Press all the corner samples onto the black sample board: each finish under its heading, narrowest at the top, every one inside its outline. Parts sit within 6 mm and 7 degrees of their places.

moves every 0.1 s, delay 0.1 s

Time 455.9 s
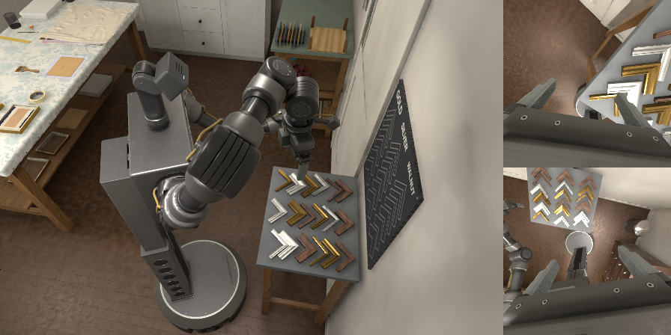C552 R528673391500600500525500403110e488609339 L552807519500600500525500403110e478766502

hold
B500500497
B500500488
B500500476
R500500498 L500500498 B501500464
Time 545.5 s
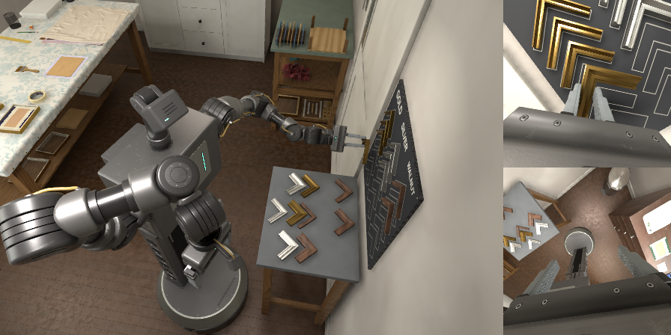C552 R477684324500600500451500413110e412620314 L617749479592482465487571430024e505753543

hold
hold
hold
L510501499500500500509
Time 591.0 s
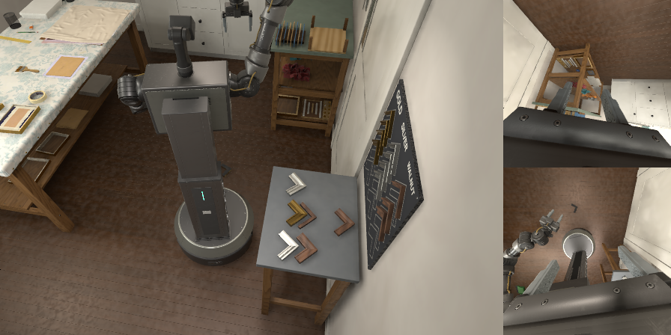C552 R482712631500600500600500507110e527647584 L435840657543571556421500562055e340800600

R500522500e500522500 L500522500e500522500
R500522500e500522500 L500522500e500522500
R500522500e500522501 L500522500e500522500
R500522500e500522500 L500522500e500522500
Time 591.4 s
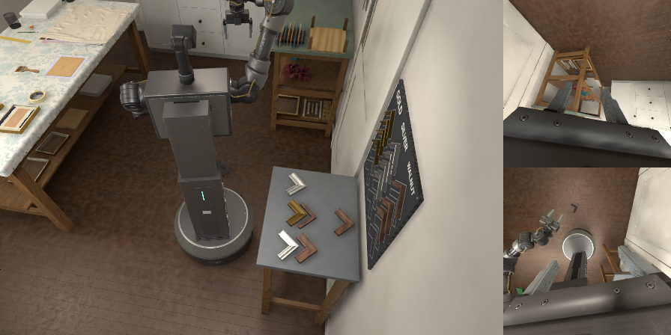C552 R482721631500600500600500507110e527656584 L435849657543571556421500561055e340809600

R500521500e500521500 L500521500e500522500
R500520500e499521499 L500520500e500521500
R500522499e500522500 L500522499e500522500
R500522499e500522500 L500522499e500522500
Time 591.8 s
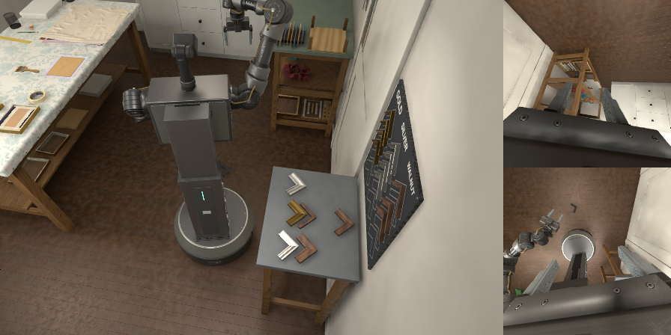C552 R482730631500600500600500507110e527665584 L435858657543571556421500561055e340818600

R500521500e500522500 L500521500e500522500
R500522500e500522501 L500522500e500522500
R500522500e500522500 L500522500e500522500
R500522500e499522500 L499522500e500522500
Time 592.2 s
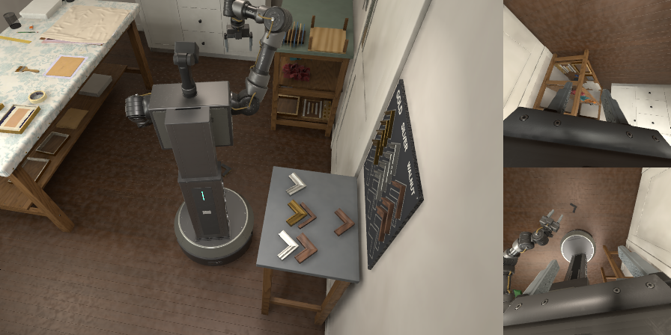C552 R482740631500600500600500507110e527674584 L435867657543571556421500562055e340827600

R500522500e500522500 L500522500e500522500
R500522500e500522500 L500522500e500522500
R500521500e500521500 L500521500e500522500
R500520500e499521499 L500520500e500521500
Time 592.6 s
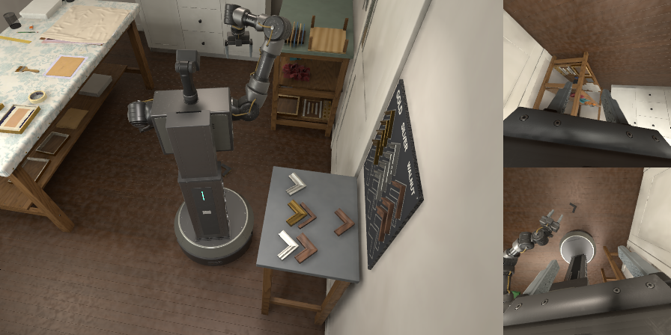C552 R482749631500600500600500507110e527683584 L435876657543571556421500561055e340836600

R499521499e500522500 L500521500e500522500
R499522500e500522500 L500522500e500522500
R500522500e500522500 L500522500e500522500
R501521500e500521499 L500521500e500521500
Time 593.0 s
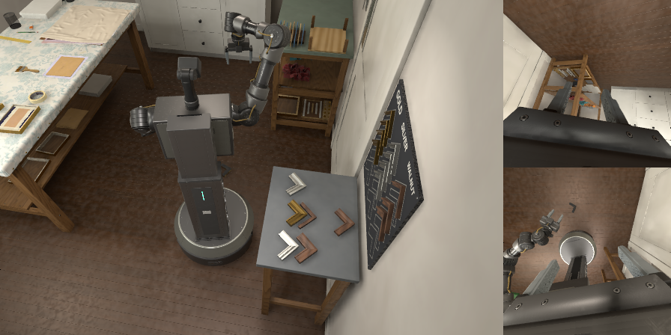C552 R482758631500600500600500507110e527692584 L435885657543571556421500562055e340845600

R500522500e501522500 L500522500e500521500
R500521500e500521500 L500521500e500521500
R500521500e500521500 L500521500e500521500
R500519500e499520499 L500519500e500521500
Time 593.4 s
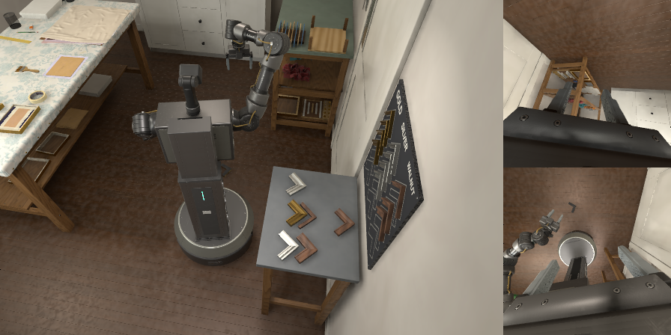C552 R482767631500600500600500507110e527701584 L435894657543571556421500561055e340854600

R500522499e500522500 L500521499e500521500
R500522499e500522500 L500522499e500522500
R500521500e500522500 L500522500e500522500
R500519500e498521499 L500520500e500522500
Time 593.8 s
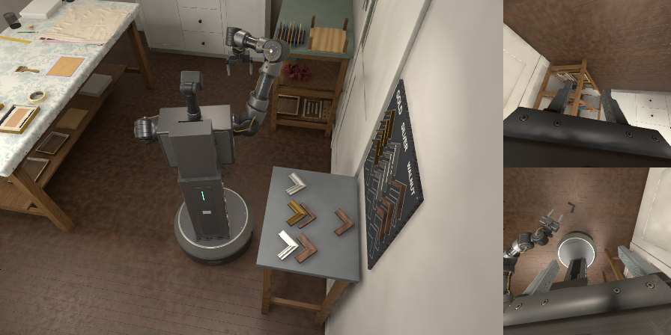C552 R482776631500600500600500507110e527710584 L435903657543571556421500561055e340863600

R500516500e496519497 L500516500e500521501
R500513500e496516497 L500512500e500517501
R499509500e498511499 L500509500e500511501
R499506500e500506500 L500506500e500506500
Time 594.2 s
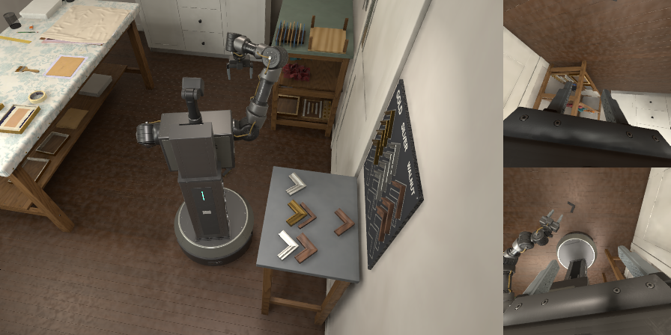C552 R482782631500600500600500507110e526718583 L435909657544571556421500561055e340872600

hold
hold
hold
R500501499 L500502500
R500504500e501504500 L500504500e500503500
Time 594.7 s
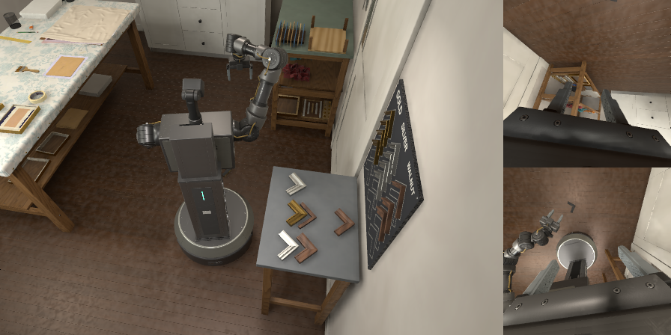C552 R482783631500600500600500507110e526719583 L435910657543571556421500561055e340873600

R500507500e500507500 L500507500e500507500
R500510500e500511500 L500510500e500511500
R500513500e500514500 L500513500e500514500
R500517500e500517500 L500517500e500517500
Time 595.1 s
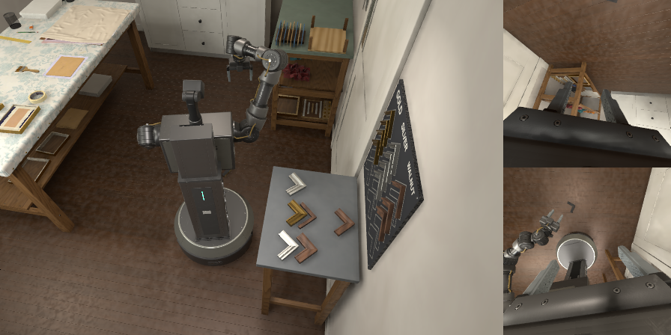C552 R482785631500600500600500507110e526722583 L435913657543571556421500561055e340875600

R500520500e500520500 L500520500e500519500
R500523500e501522501 L500523500e499521500
R500525500e503524502 L500525500e499522499
R500527500e503524503 L500527500e499523498
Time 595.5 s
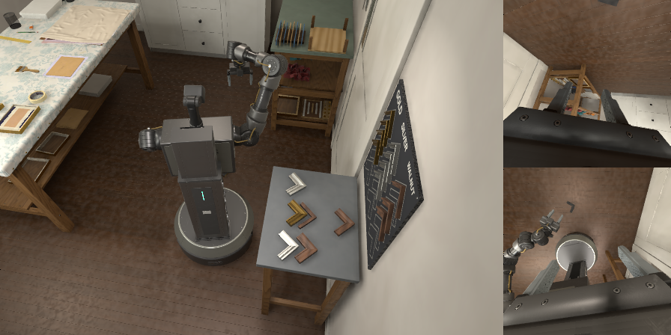C552 R482794631500600500600500507110e526730583 L435921657543571556421500562055e340883600

R500524500e502523501 L500524500e499522499
R500522500e501522500 L499522500e499522500
R500521499e500522500 L500521500e500522500
R500521499e500522500 L500521499e500522500
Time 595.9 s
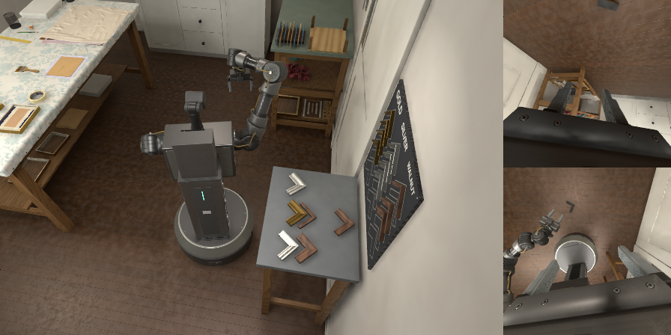C552 R482804631500600500600500507110e527739584 L435931657543571556421500561055e340892600

R500522500e500522500 L500521500e500522500
R500522500e500522500 L500522500e500522500
R500523500e500522500 L500523500e500522500
R500522500e500522500 L500522500e500522500
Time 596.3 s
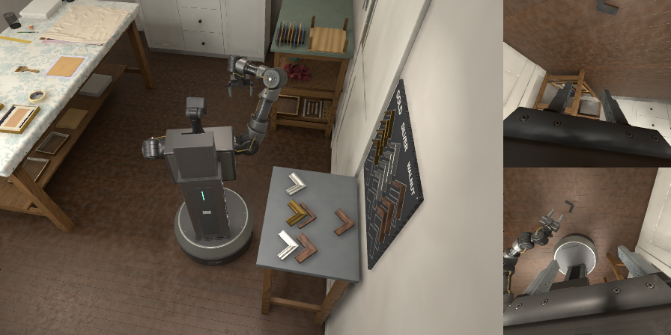C552 R482813631500600500600500507110e527748584 L435940657543571556421500561055e340902600

R500522500e500522500 L500522500e500522500
R500521500e500522500 L500521500e500522500
R500521500e499522499 L500521500e500522500
R500522500e500522500 L500522500e500522500
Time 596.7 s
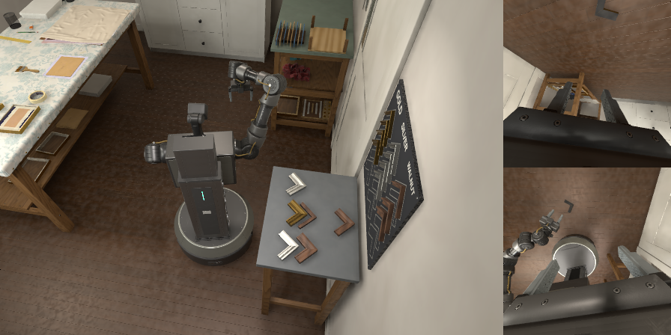C552 R482822631500600500600500507110e527757584 L435949657543571556421500561055e340911600

R500522500e500522500 L500522500e500522500
R500522500e500522500 L500522500e500522500
R500522500e500522500 L500522500e500522500
R500522500e500522500 L500522500e500522500
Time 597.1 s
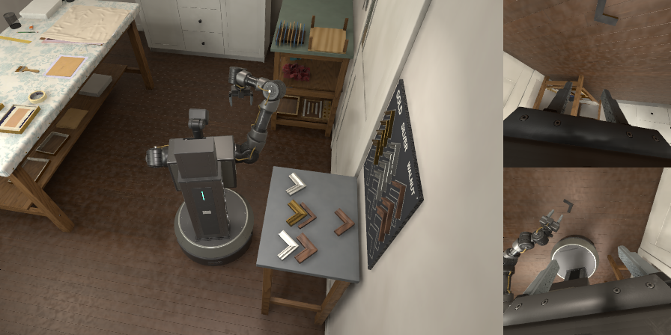C552 R482831631500600500600500507110e527767584 L435959657543571556421500561055e340920600

R500521500e500522500 L500522500e500522500
R500520500e500521500 L500521500e500522500
R500522499e501522500 L500522499e500521500
R500522500e500522500 L500521499e500521500
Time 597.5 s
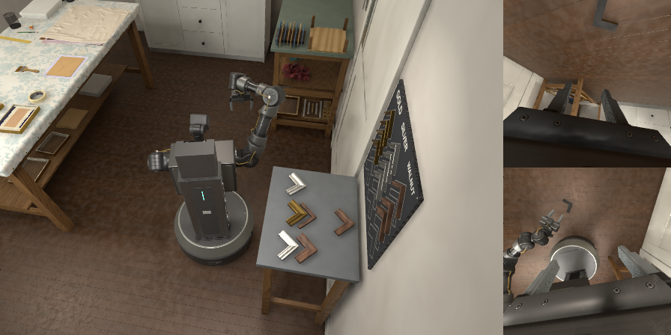C552 R482840631500600500600500507110e527776584 L435968657543571556421500561055e340929600

R500521500e499521500 L500521500e500522500
R500521500e500522500 L500521501e500522500
R500523500e501522500 L500523500e500522500
R500522500e500521500 L500521500e500521500
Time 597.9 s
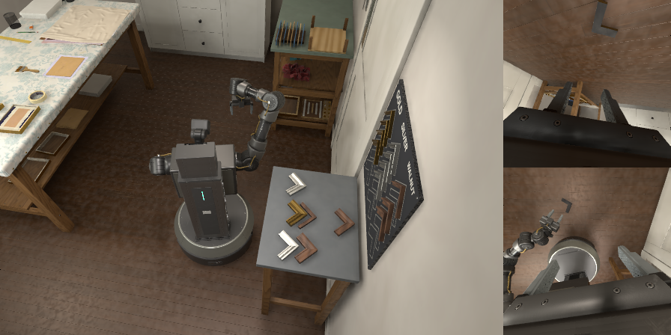C552 R482849631500600500600500507110e527785584 L435977657543571556421500561055e340938600

R500521500e500521500 L500521500e500521500
R500520500e500521500 L500521500e500521500
R500521500e500521500 L500521500e500521500
R500521500e500521500 L500521500e500521500
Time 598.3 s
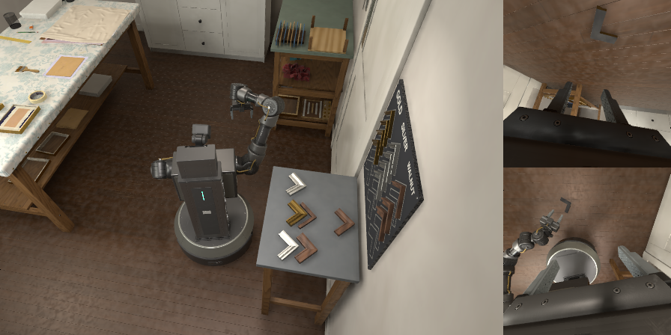C552 R482858631500600500600500507110e527793584 L435985657543571556421500561055e340947600

R500521499e500521500 L500521500e500521500
R500520500e499521499 L500520500e500521500
R500521500e500521500 L500520500e500521500
R500521500e500521500 L500521500e500521500
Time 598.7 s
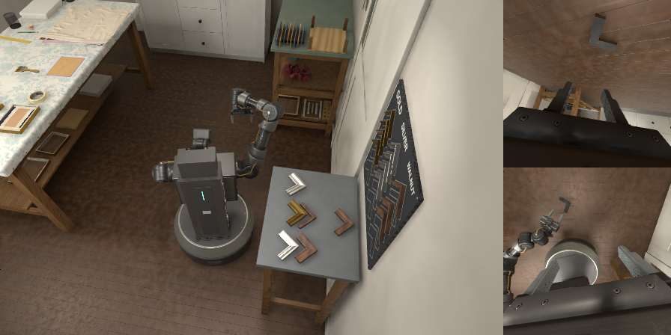C552 R482867631500600500600500507110e527802584 L435994657543571556421500561055e340955600

R500521500e500522500 L500522500e500521500
R500521500e500522500 L500521500e500522500
R500520500e499521499 L500519500e500522500
R500517500e497519497 L500517499e500521501
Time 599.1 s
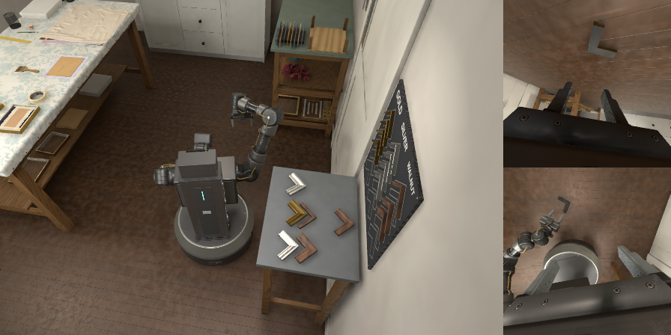C552 R482876631500600500600500507110e527811584 L435999657543571556421500561055e340964600

R500513499e496516497 L500514500e500518501
R500510499e498512498 L500510500e500512501
R500506500e499507500 L500506500e500507500
hold
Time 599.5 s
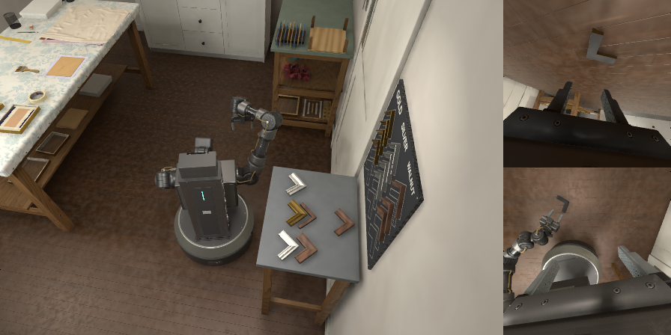C552 R482882631500600500600500507110e526818583 L435999657544571556421500561055e340972601

R499501500
hold
hold
hold
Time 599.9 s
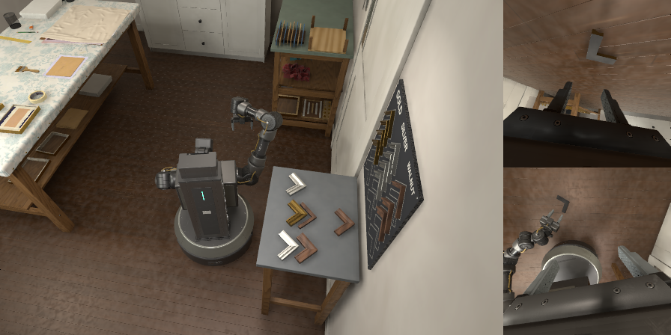C552 R482882631500600500600500507110e526818583 L435999657543571556421500561055e340972600

L501517501500500500493
L501535503
L501548503500499500500
L501552504
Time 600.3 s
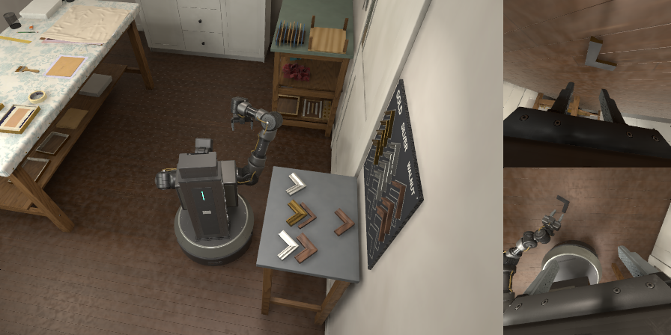C552 R482882631500600500600500507110e526819583 L435999658543571556421500561048e340973599

L501549503
L501543503
L501533502
L500523501
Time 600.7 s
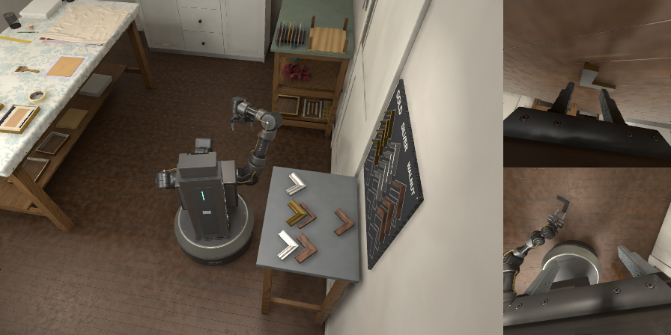C552 R482882631500600500600500507110e526819583 L436999659543571556421500561048e344977597

L500511501
hold
L500500500
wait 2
L503506504500499500497
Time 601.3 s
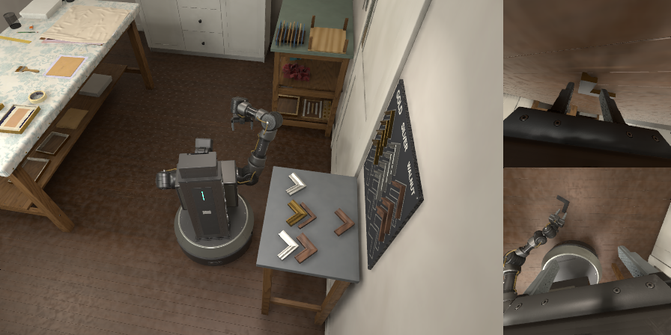C552 R482882631500600500600500507110e526819583 L436999659543571556421500561048e346978596

L506511508
L508512509
L506509508
L504506505
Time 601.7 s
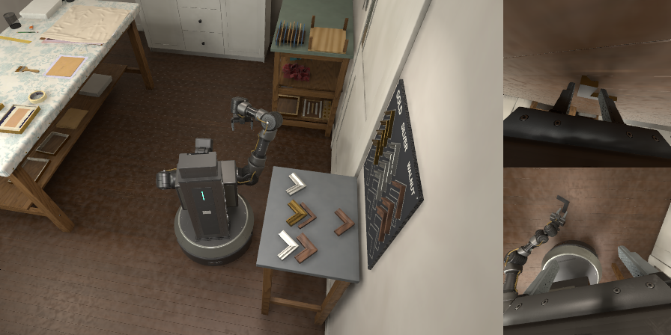C552 R482882631500600500600500507110e526819583 L438999662543571556420500560045e350978596

L502504503500500500460
L502502502500500500460
L501501501500500500469
hold
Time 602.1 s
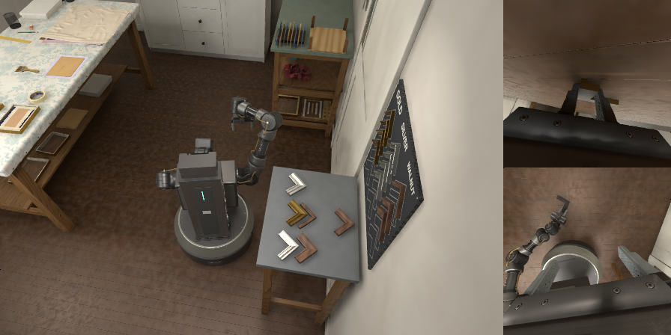C552 R482882631500600500600500507110e526819583 L439999663543571556420500560029e353978597

L500499500
L500491500
L498482499500500501500
L489481495496501504500
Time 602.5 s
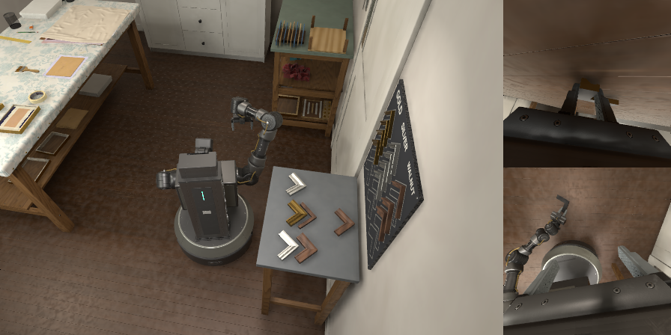C552 R482882631500600500600500507110e526819583 L439999663542571556420500560029e353978597

L478485491492503509500e483493505
L466487486487504514500
L457487481484505518500
L449486479483505520500
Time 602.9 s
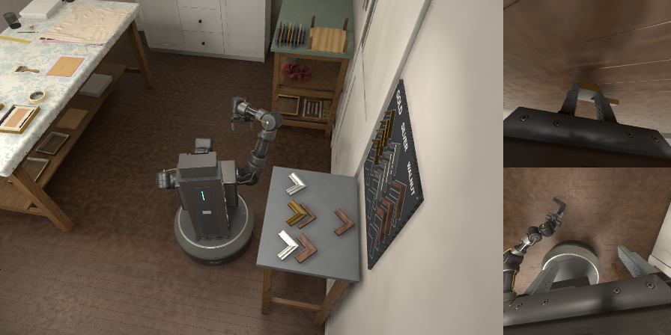C552 R482882631500600500600500507110e526819583 L429999659533583545423497564029e346975599

L444488477483505520500
L442488476483505519500e497476525
L442489476483505518500e490459537
L442490477484505518500e485442545
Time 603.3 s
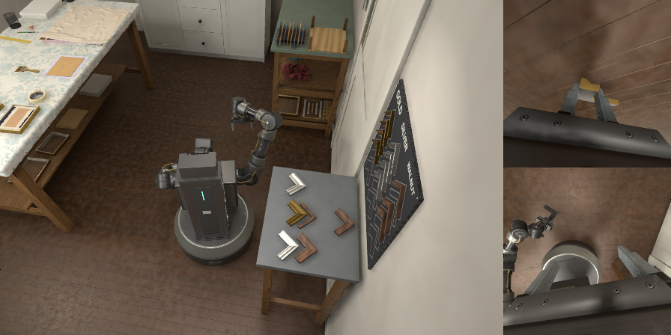C552 R482882631500600500600500507110e526819583 L407999649513596523429492570029e343969605

L441491477484504518500e485436543
L440492476484504518500e490440535
L439492476484504518500e494448526
L438492475484504518500e499456520
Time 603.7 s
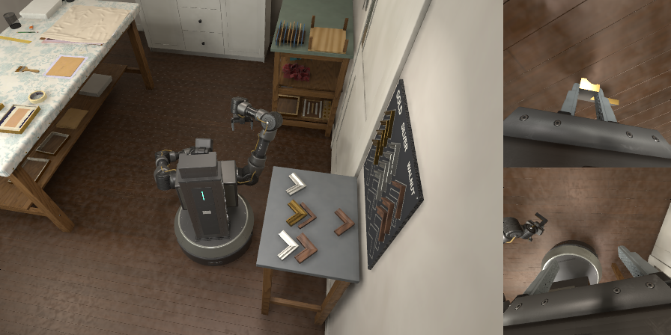C552 R482882631500600500600500507110e526819583 L383999640489599502436491577029e337946621

L439492475484504519500e503463516
L439494475483504520500e510471514
L441495476482504520500e517479512
L445496478482505520500e525487511
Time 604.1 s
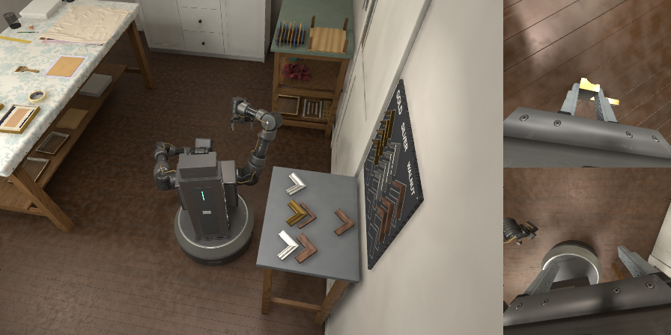C552 R482882631500600500600500507110e526819583 L359999629464591482443494582029e337931628

L451497481483505520500e531495509
L462499486486504516500e529501506
L474500490490503511500e522503503
L486500495495501506500e514502502
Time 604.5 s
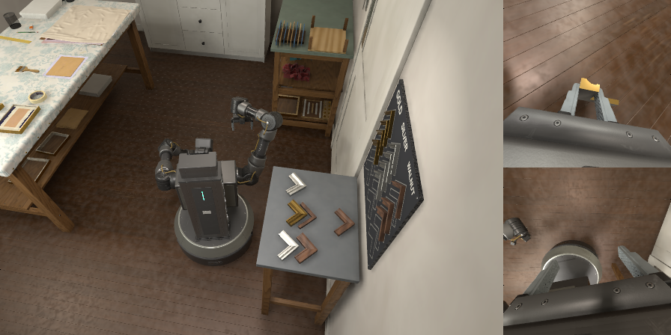C552 R482882631500600500600500507110e526819583 L341999622442574467449499586029e347928632

L495501498
L499500500500500501500
hold
hold
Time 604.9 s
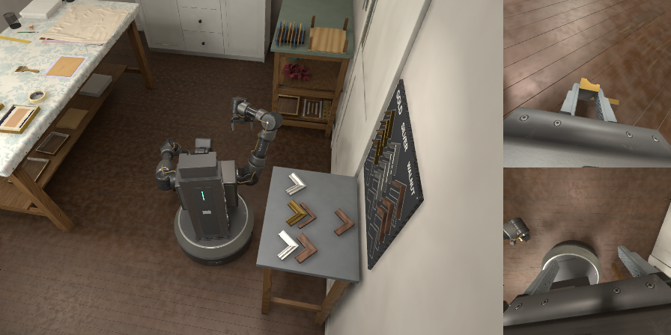C552 R482882631500600500600500507110e526819583 L338999621439571465450500587029e351928632

L500504500
L500508500e506503500
L500510500e509503500
L500508500e508502500
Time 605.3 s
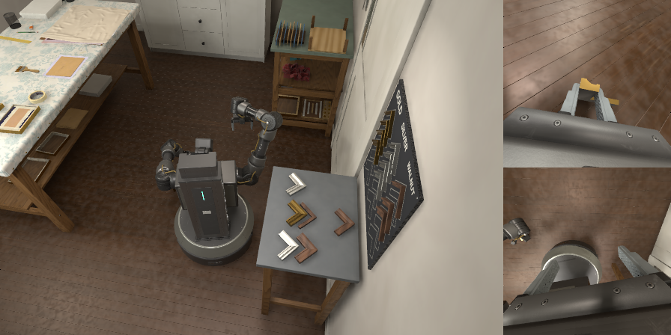C552 R482882631500600500600500507110e526819583 L338999621439571465450500587029e352929632

L500506500
L501504500500500500529
hold
L500500500
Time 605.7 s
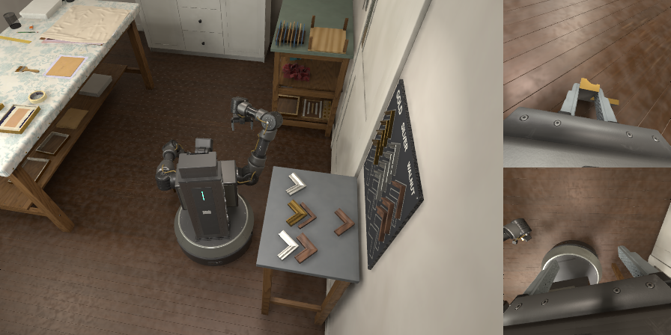C552 R482882631500600500600500507110e526818583 L338999621439571465450500587029e355930632

hold
hold
hold
L500500500501500498504
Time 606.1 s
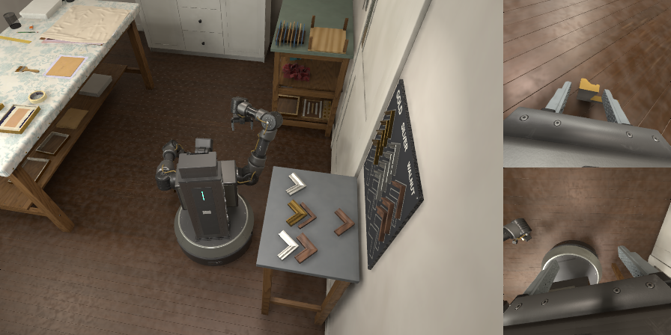C552 R482882631500600500600500507110e526818583 L338999621439571465450500587058e355930632

L499500500504500492500
L498499499508500485500
L498497498513500477500e425475488
L499496498516500472500e402481470
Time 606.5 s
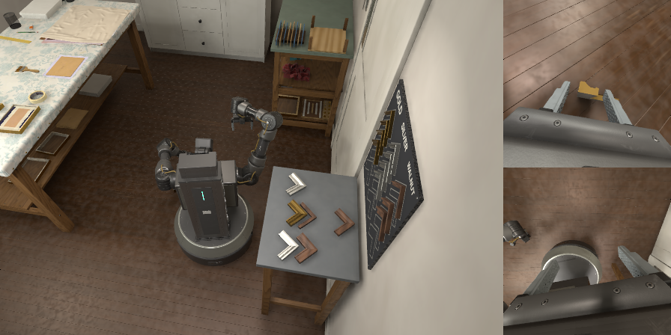C552 R482882631500600500600500507110e526818583 L338999621449581471450500587062e346926632

L499495499518500469500e393491450
L499495500518500468500e401494437
L498497500518500468500
L498499499518500469500
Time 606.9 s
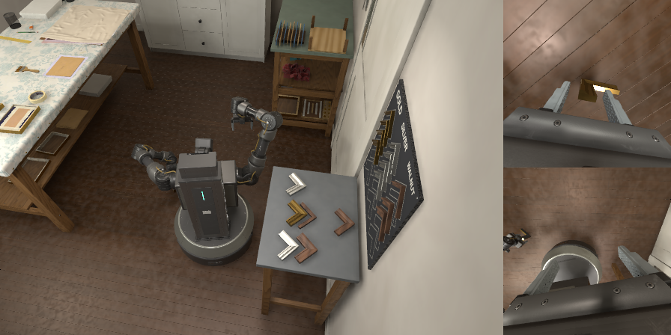C552 R482882631500600500600500507110e526819583 L338999621489599494450500587062e306920614

L498500499518499468500
L498501499518499468500
L496503500519500468500
L496504500519500469494
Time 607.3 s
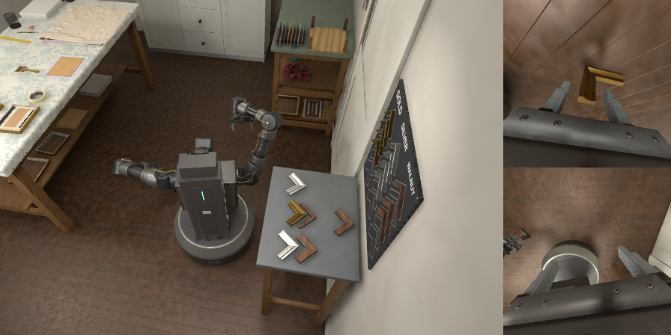C552 R482882631500600500600500507110e526819583 L337999620532593518449501586062e281921583

L496506499519500468500
L497507499519500468488
L497509499519500468500
L497509499519500469494
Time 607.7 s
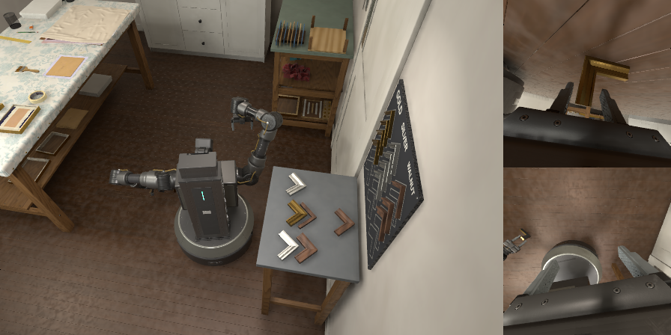C552 R482882631500600500600500507110e526819583 L336999621567563539449501586050e277929567

L498509496516500474500
L499508495513501479500
L500505496508501488500
L501504496503500495500
